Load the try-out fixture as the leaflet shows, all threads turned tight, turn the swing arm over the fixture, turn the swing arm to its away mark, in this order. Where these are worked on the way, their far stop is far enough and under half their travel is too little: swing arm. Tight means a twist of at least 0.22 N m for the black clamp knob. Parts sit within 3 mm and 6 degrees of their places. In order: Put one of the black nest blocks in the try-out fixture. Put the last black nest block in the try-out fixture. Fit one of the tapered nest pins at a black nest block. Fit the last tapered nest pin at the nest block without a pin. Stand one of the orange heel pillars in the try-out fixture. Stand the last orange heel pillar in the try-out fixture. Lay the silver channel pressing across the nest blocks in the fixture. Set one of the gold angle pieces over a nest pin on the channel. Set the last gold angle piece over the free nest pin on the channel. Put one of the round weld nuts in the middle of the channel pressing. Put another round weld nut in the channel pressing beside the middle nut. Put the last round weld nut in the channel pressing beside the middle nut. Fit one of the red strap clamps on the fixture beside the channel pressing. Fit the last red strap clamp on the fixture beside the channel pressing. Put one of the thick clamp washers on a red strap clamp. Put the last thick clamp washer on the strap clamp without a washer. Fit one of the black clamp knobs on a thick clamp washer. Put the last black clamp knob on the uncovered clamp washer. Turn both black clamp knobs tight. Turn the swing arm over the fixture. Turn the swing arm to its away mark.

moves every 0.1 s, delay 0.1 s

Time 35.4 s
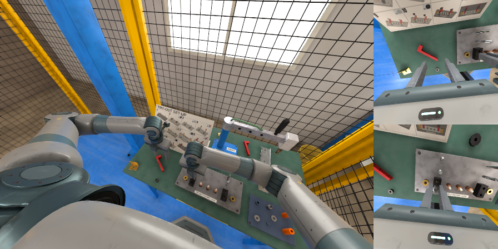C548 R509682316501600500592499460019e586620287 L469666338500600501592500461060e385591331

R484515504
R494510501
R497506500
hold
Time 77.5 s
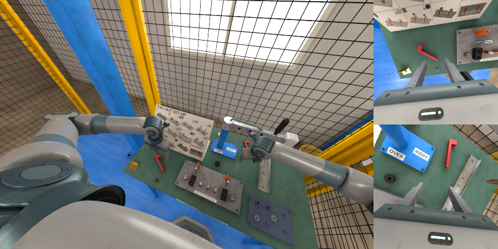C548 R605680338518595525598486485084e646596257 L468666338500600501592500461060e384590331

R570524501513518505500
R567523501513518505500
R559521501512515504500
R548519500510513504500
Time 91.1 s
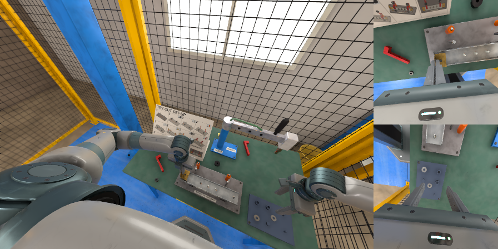C547 R609666279499600500540500591072e665567224 L498676320500600500591500459001e415617334

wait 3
R498501500 L498501500
R497501500
hold
hold
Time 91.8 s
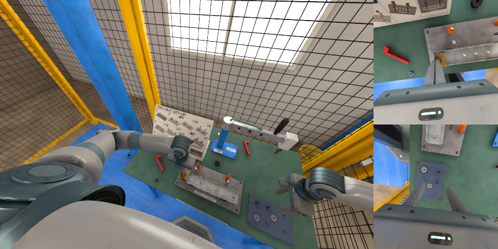C547 R608666279499600500540500591072e665567225 L498676320500600500591500459001e415617334

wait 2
L499504499
L498508500
L498511500
L499512500
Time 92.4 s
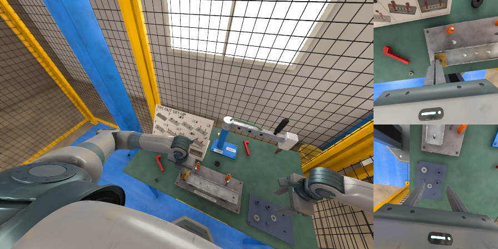C547 R608666279499600500540500591072e665567225 L498677320500600500591500459001e414618333

L499512499
L499513499
L499513499
L499512499
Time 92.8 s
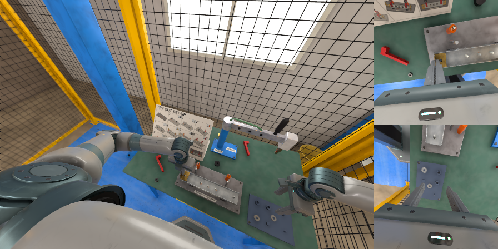C547 R608666279499600500540500591072e665567225 L498681320500600500591500459001e414619332

L499510499
L499507499
hold
hold
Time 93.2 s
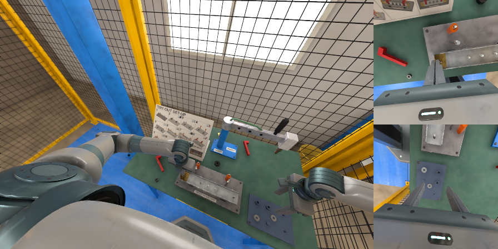C547 R608666279499600500540500591072e665567225 L498684320500600500591500459001e414620331

L499503500500500500512
hold
hold
hold
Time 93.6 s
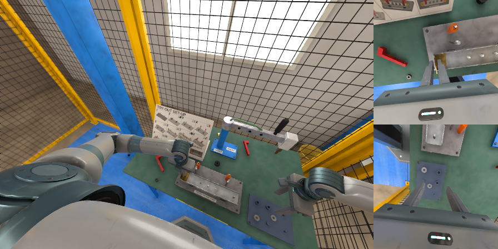C547 R608666279499600500540500591072e665567225 L498684320500600500591500459013e414620331

L500499499
L500494499
L499487499
L497480501
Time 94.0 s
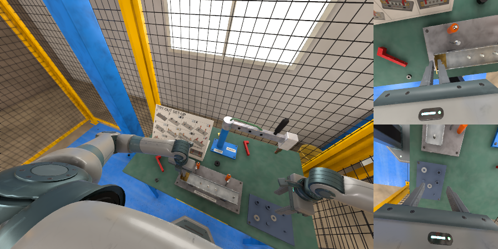C547 R608666279499600500540500591072e665567225 L498683320500600500591500459013e414620331

L492476503
L481475510
L468475518
L457476526
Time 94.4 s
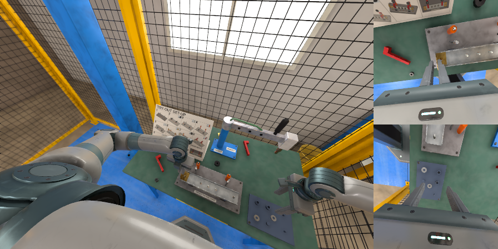C547 R608666279499600500540500591072e665567225 L495676322500600500591500459013e409615333

L450478530e449457500
L449480530
L451483529
L458486525
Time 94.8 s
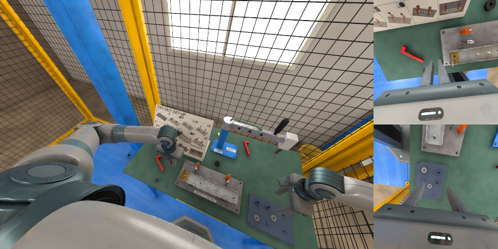C547 R608666279499600500540500591072e666567225 L481669331500600500591500459013e394602332

L465491521
L474495515
L483499510
L490501505
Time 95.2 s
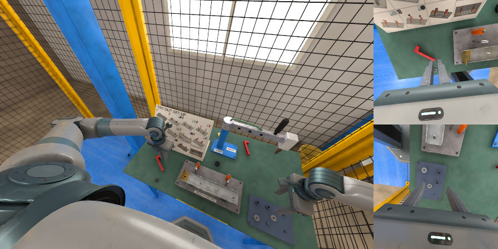C547 R608666279499600500540500591072e666567225 L470666338500600500591500459013e385595330

L495502502
hold
hold
hold
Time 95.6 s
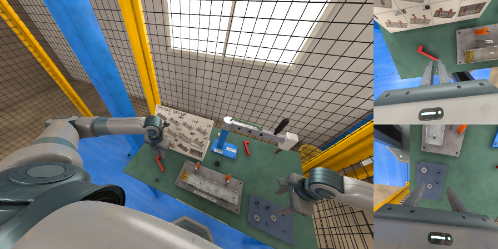C547 R608666279499600500540500591072e666567225 L468666339500600500591500459013e384594329

hold
B506500500
B517500500
B529500500
B539500500
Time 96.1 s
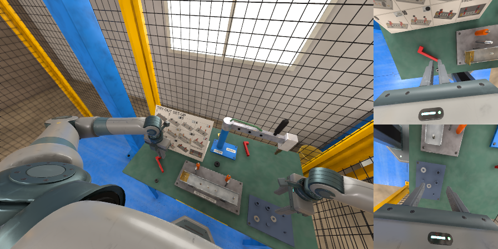C547 R609666280500600501540500591072e667567229 L469666340500600501591500459013e386594333

B547499500
B551499500
B551499500
B548500500
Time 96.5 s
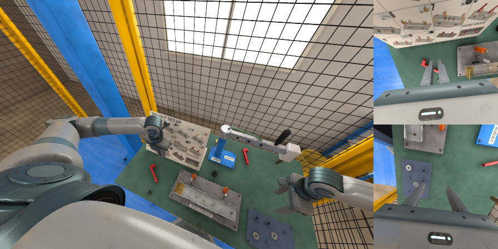C548 R608666279499600500540500591072e666567227 L468666339500600500591500459013e385594331

B542500500
B534500500
B523499501
B511500501
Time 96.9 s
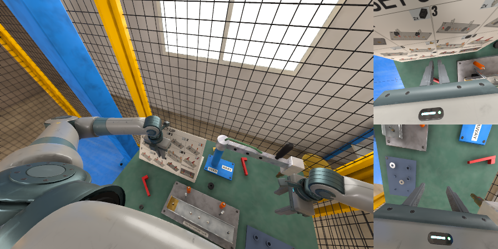C548 R608666278499600500540500591072e666567224 L468666338500600500591500459013e384594328

hold
hold
hold
hold
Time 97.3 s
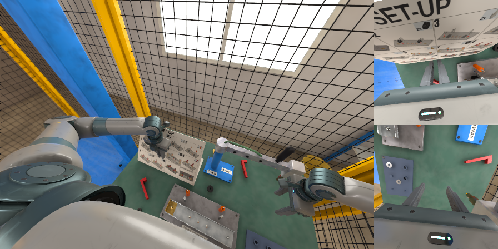C547 R608666279500600500540500591072e666567225 L468666339500600500591500459013e384594329

hold
hold
hold
hold
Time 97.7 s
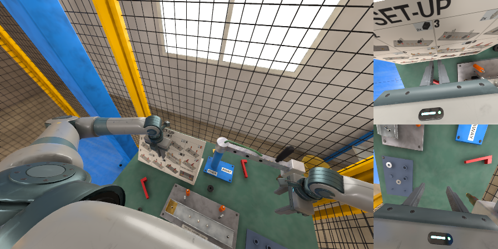C548 R608666279499600500540500591072e665567224 L468666339500600500591500459013e384594329

R499500498 L506492496499502495500
L515484496497504489500
L528470495493506481500
L539459493489507475500
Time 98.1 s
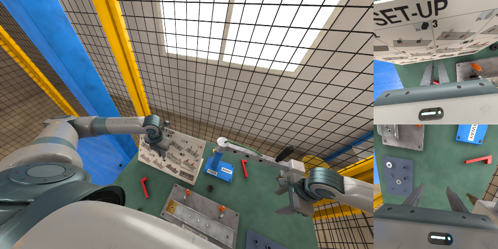C547 R608666279499600500540500591072e666567225 L471663339506600498590494457013e382592329

L550448493484505472500
L559441494479502472500
L566438498473497476500
L570438502469494482500
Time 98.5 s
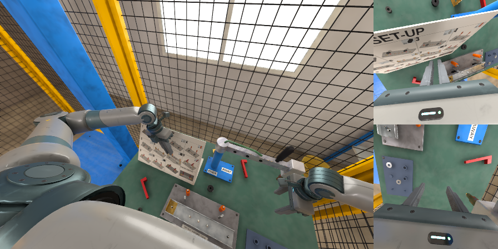C547 R608666279499600500540500591072e666567225 L486647337533592480582462457013e383589331

L572442507467491492500
L572447511467489501500
L572457518472486512500
L571468525479484522500
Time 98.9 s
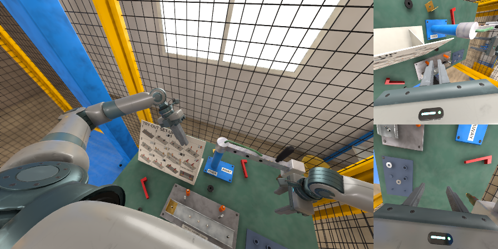C548 R608666279500600500540500591072e666567225 L509630339543578454581444483013e404593343

L566487534494482531500
L560506540508482538500
L549528544523485539500e601461532
L538545546534490537500
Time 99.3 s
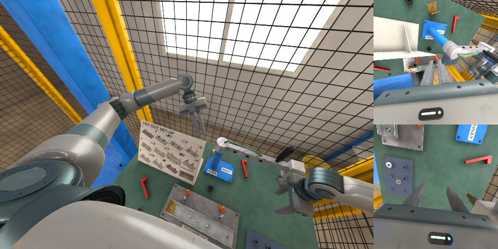C548 R608666279500600500540500591072e665567224 L529626350525585454596473503013e436585357

L526560547538500530500
L518569546537510522500
L513576542531522512500
L511579535524531503500
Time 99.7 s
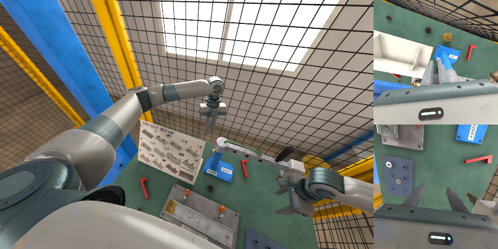C547 R608666279499600500540500591072e665567225 L538644364495599489600505499013e458582359

L511576524514538497500e512524491
L513569513506541495500e508524491
L517561502500542497500e516521490
L522555494497543499500e527519489
